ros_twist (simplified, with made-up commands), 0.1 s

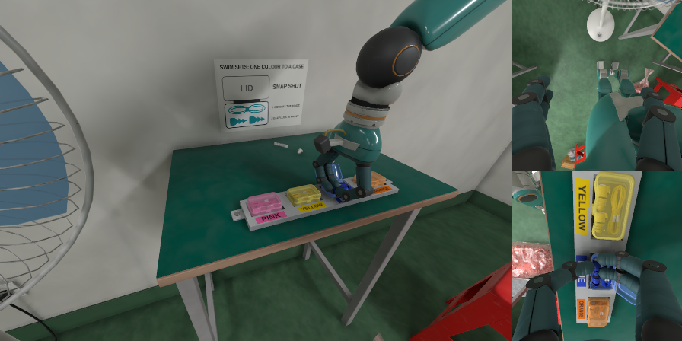R 271 -392 15, 8 2 -100, 94 -33 7, 4, tips 0 -12 130, 12 8 130, -12 10 131. L 259 169 317, 0 0 -100, 0 -100 0, 126, tips 0 75 145, 12 -74 147, -12 -74 147. Base. Head -45 31. Camera 171 -64 248, 61 -61 -51, -71 -71 0

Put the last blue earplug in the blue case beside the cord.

right_twist: {linear: {x: -0.007, y: 0.007, z: 0.000}, angular: {x: 0.00, y: 0.00, z: 0.00}}
right_gripper: {position: 0.007}
right_thumb: {thumb_x: 0.000, thumb_y: -0.010, thumb_z: 0.000}
right_index: {index_x: 0.000, index_y: 0.021, index_z: 0.003}
right_middle: {middle_x: 0.000, middle_y: 0.031, middle_z: 0.001}
left_twist: {linear: {x: 0.000, y: 0.000, z: 0.000}, angular: {x: 0.00, y: 0.00, z: 0.00}}
left_gripper: {position: 0.126}
left_thumb: {thumb_x: 0.000, thumb_y: 0.000, thumb_z: 0.000}
left_index: {index_x: 0.000, index_y: 0.000, index_z: 0.000}
left_middle: {middle_x: 0.000, middle_y: 0.000, middle_z: 0.000}
cmd_vel: {linear: {x: 0.000, y: 0.000}, angular: {z: 0.00}}
head: {pan: 0.00, tilt: 0.00}
